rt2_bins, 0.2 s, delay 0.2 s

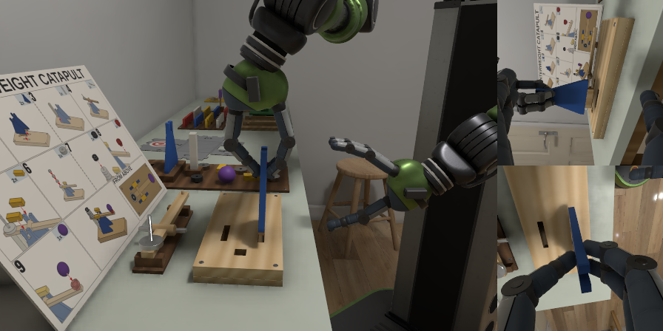R 542 -10 896, -8 8 -99, -76 64 11, 3, tips 0 -10 145, 12 10 146, -12 10 146. L 394 8 838, 76 -64 -4, -3 2 -100, 126, tips 0 75 145, 12 -74 147, -12 -74 147. Base. Camera 868 399 1069, -56 -77 -31, -81 59 0

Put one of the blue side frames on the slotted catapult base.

0 128 128 126 128 128 128 255 128 128 128 128 128 128 128 128 128 128 128 128 128 128 128 0 128 128 128 128 128 128 128 128 128 128 128 128
